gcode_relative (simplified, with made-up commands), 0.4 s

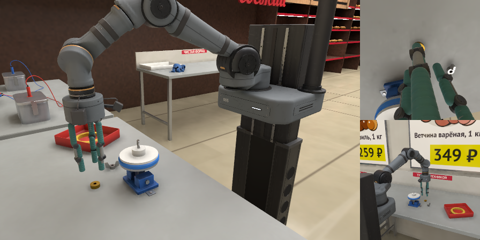R 634 -94 79, -2 1 -100, 49 -87 -1, 46. Base. Camera 832 564 444, -58 -74 -34, -79 62 1

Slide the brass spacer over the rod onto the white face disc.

G91 G1 X0.6 Y-0.1 Z-24.7
